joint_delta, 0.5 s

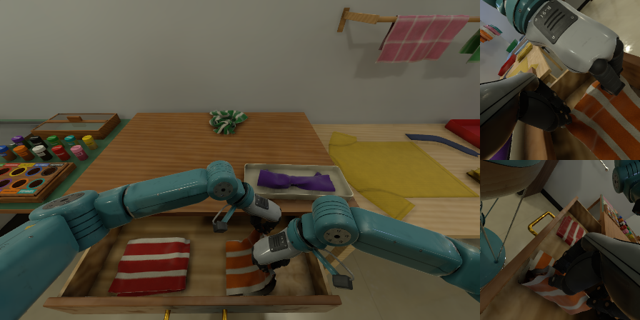R joints 52 44 -67 130 65 -66 -16, 328 -69 814, 0 -2 -100, 0 100 -2, 0, tips 14 34 124, 21 49 125, 8 49 125. L joints 71 18 -79 98 73 -57 -17, 420 -69 823, 0 -4 -100, 0 100 -4, 0, tips 16 -37 125, 22 -50 126, 4 -46 125. Torso joints 247. Base. Head 0 42. Camera 177 0 1308, 74 0 -67, 0 -100 0

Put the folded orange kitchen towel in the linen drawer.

R460555489474499547428499t504530487i498480490m498491495 L458445484420474553466500t503468485i497521490m501510494
